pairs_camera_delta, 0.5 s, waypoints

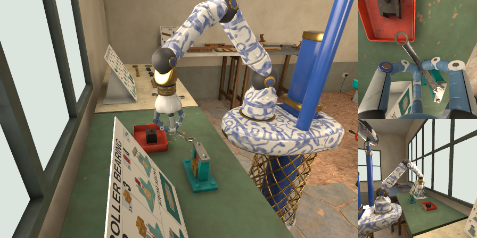R -29 44 773, 6 86 50, 96 10 -27, 7, tips 0 -8 133, 17 10 133, -6 3 132. Base. Camera 508, 2 -89 -46

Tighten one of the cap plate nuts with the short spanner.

position x=+16 y=+9 z=+0 rotation rx=+1.3 ry=+0.3 rz=-2.2 grip=-7 thumb thumb_x=+0 thumb_y=+3 thumb_z=-2 index index_x=-6 index_y=-3 index_z=-4 middle middle_x=+5 middle_y=-2 middle_z=-4 | base forward=+1 left=+0 turn_left=+0.0
